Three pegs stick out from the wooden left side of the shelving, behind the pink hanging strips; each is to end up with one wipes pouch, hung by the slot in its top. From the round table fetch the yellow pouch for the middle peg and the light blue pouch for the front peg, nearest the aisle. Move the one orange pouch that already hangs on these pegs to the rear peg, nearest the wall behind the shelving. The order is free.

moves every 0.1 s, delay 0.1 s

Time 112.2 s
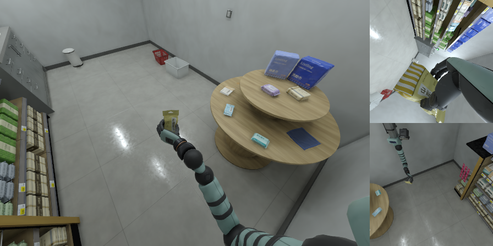C552 R479631344501520598400500501055t515510625i524582626m505579626r487576622l466574609e549653235 E410552

B538534529
B534529526
B529525522
B523521518
B517516514
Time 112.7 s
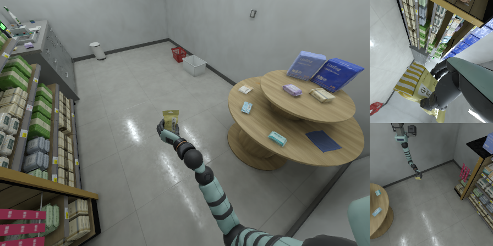C552 R479631344501520598400500501055t515510625i524582626m505579626r487576622l466574609e547653233 E410552

B512510509
B506505504
B504501502
B507501505
B515503510
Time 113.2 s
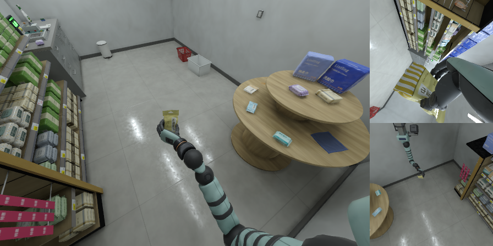C552 R480631344501520598400500500055t515510625i524582626m505579626r487576622l466574609e547652232 E410552

B525505515
B533506519
B539507523
B545509527
B550511530
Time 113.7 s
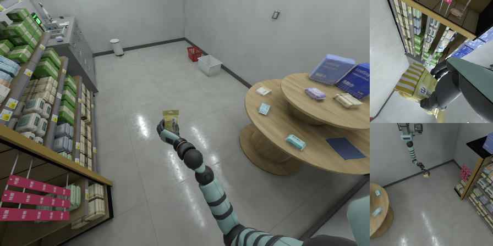C552 R479631344500520598400500500055t515510625i524582626m505579626r487576622l466574609e549652233 E410552

B555512533
B560512536
B563513539
B565514540
B566514540
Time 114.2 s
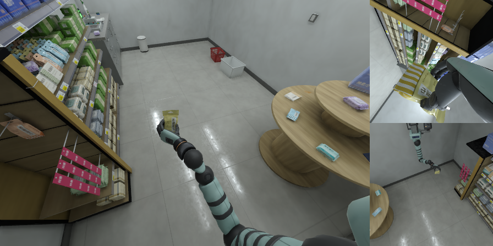C552 R479631344500520598400500500055t515510625i524582626m505579626r487576622l466574609e551653233 E410552

B567514540
B566514540
B565514540
B563513538
B560512536
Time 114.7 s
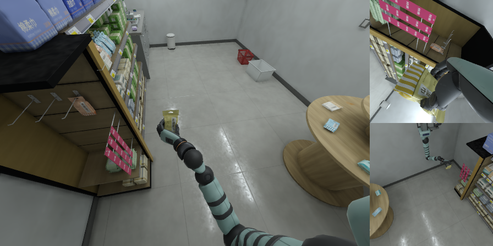C552 R479631344501520598400500501055t515510625i524582626m505579626r487576622l466574609e550652233 E410552

B555512534
B550511531
R501500500 B545509527
B539507523
B532506520
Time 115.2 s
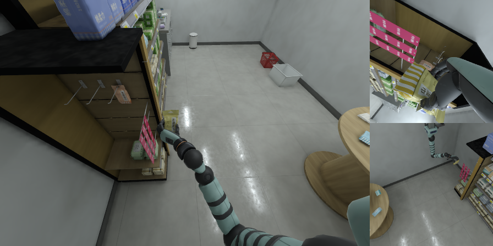C552 R479631344501520598400500501055t515510625i524582626m505579626r487576622l466574609e549653233 E410552

B525505516
B517503510
B509502505
B504501502
B508500500
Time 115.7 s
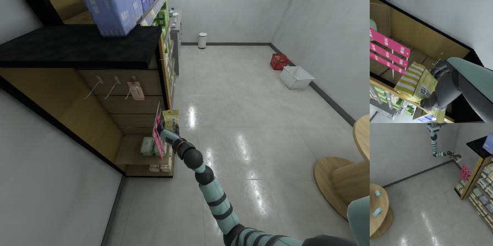C552 R479631344501520598400500501055t515510625i524582626m505579626r487576622l466574609e547652233 E410552

B517499500
B528500500
B537500500
B545500500
B551500500
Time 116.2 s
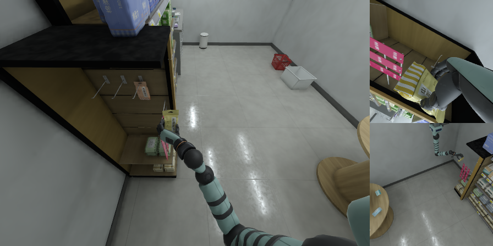C552 R479631344500520598400500500055t515510625i524582626m505579626r487576622l466574609e549652233 E410552

B557500500
B562500500
B565500500
B566500501
B566500501
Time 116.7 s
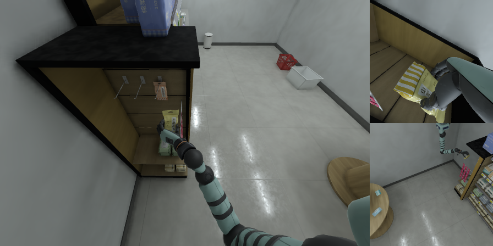C552 R479631344500520598400500500055t515510625i524582626m505579626r487576622l466574609e547652233 E410552

B565500500
B563500500
B559500500
B553500500
B546500500
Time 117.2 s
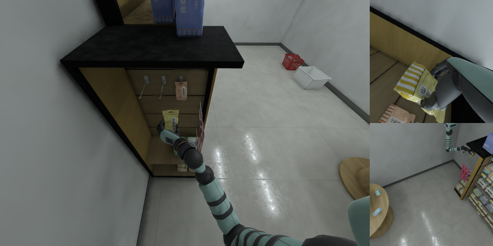C552 R479631344500520598400500500055t515510625i524582626m505579626r487576622l466574609e547653233 E410552

B539500500
B531500500
B522500500
B512500500
hold
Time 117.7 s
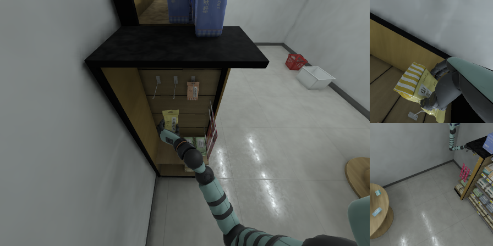C552 R479631344501520598400500501055t515510625i524582626m505579626r487576622l466574609e547653233 E410552

hold
hold
hold
hold
hold
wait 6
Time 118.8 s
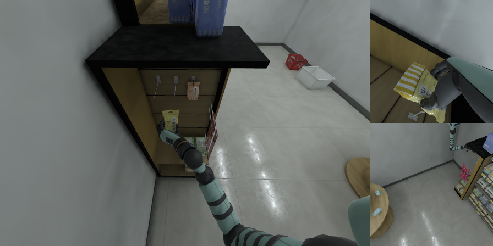C552 R479631344500520598400500500055t515510625i524582626m505579626r487576622l466574609e547652233 E410552

R500510517496503500500
R500520533492505500500
R500520540492506500500
R501519536492505500500
R500512531495503500500
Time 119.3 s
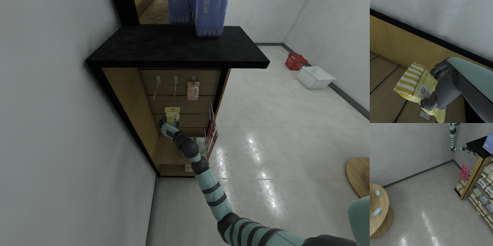C552 R480639358508530595400500508055t515510625i524582626m505579626r487576622l466574609e542651241 E410552

R500504526498501500500
R500501514
hold
hold
hold
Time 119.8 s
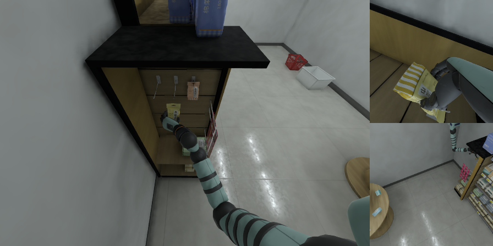C552 R480641367509533594400501509055t515510625i524582626m505579626r487576622l466574609e539650250 E410552

R500491498
R500484496
R500484499500499499500
R501487502
R501489506
